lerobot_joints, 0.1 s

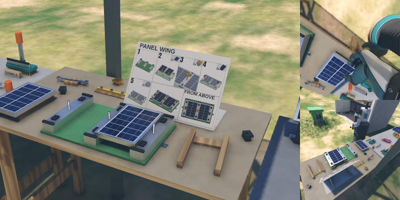R joints 28 9 111 24 -107 163, 566 -232 125, 81 44 -38, -33 -18 -92, 31, tips 15 24 124, 21 70 125, 4 70 125, -13 71 122, -27 72 109. Torso joints 340. Base. Camera 363 -1666 811, 49 73 -47, 84 -55 2
{"j1.pos": 27.9, "j2.pos": 9.5, "j3.pos": 110.9, "j4.pos": 24.4, "j5.pos": -107.2, "j6.pos": 163.0, "grip.pos": 33, "thumb_x.pos": 15.2, "thumb_y.pos": 23.6, "thumb_z.pos": 123.8, "index_x.pos": 21.1, "index_y.pos": 70.0, "index_z.pos": 125.5, "middle_x.pos": 4.3, "middle_y.pos": 70.1, "middle_z.pos": 125.0, "ring_x.pos": -12.6, "ring_y.pos": 70.9, "ring_z.pos": 122.2, "little_x.pos": -27.2, "little_y.pos": 72.3, "little_z.pos": 109.1, "t1.pos": 340.3, "forward.pos": 0.0, "left.pos": 0.0, "turn_left.pos": 0.0}

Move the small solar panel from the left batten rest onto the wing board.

{"j1.pos": 25.4, "j2.pos": 10.6, "j3.pos": 108.6, "j4.pos": 25.1, "j5.pos": -102.5, "j6.pos": 161.7, "grip.pos": 33, "thumb_x.pos": 15.2, "thumb_y.pos": 22.6, "thumb_z.pos": 124.1, "index_x.pos": 21.1, "index_y.pos": 69.9, "index_z.pos": 125.5, "middle_x.pos": 4.3, "middle_y.pos": 70.1, "middle_z.pos": 125.0, "ring_x.pos": -12.3, "ring_y.pos": 71.2, "ring_z.pos": 122.3, "little_x.pos": -27.3, "little_y.pos": 72.2, "little_z.pos": 109.1, "t1.pos": 340.3, "forward.pos": 0.0, "left.pos": 0.0, "turn_left.pos": 0.0}
